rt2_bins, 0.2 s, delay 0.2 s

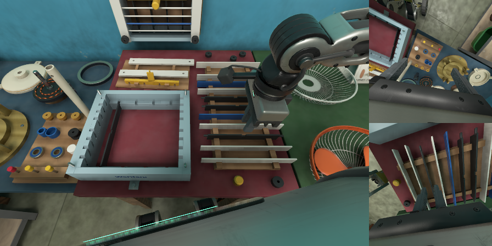R 286 -221 94, 1 1 -100, 96 -27 0, 18. L 340 350 277, 0 0 -100, 0 100 0, 110. Base. Head -13 57. Camera 107 -16 440, 52 -12 -84, -23 -97 0

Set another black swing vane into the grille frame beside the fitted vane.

0 128 128 123 128 128 128 213 128 128 128 128 128 128 0 128 128 128 128 128
